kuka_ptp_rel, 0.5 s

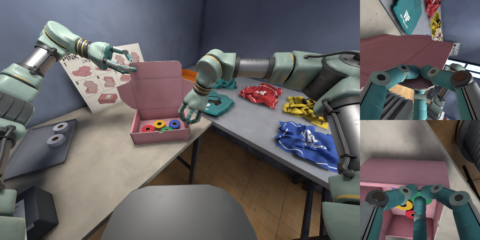R joints 110 28 -101 101 -96 82 71, 502 -43 940, 8 27 -96, -91 40 3, 7, tips 0 -12 147, 8 5 145, -11 6 147. L joints 96 39 -67 56 -74 102 -59, 612 175 1123, 7 -90 -43, 56 -32 77, 5, tips 0 10 146, 8 -4 145, -10 -6 146. Torso joints 249. Base. Camera 109 -1 1291, 74 -2 -67, -2 -100 0

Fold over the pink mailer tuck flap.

R: GRIP(13.5)
R: SET_index({index_x 2.9, index_y 1.0, index_z 1.1})
L: PTP_REL {A1 -3.72, A2 5.31, A3 4.44, A4 13.16, A5 0.30, A6 -11.29, A7 0.55}
L: GRIP(0.0)
L: SET_thumb({thumb_x 0.0, thumb_y -3.4, thumb_z -1.9})
L: SET_index({index_x -3.2, index_y 1.4, index_z -1.6})
L: SET_middle({middle_x 4.2, middle_y 2.6, middle_z -2.0})
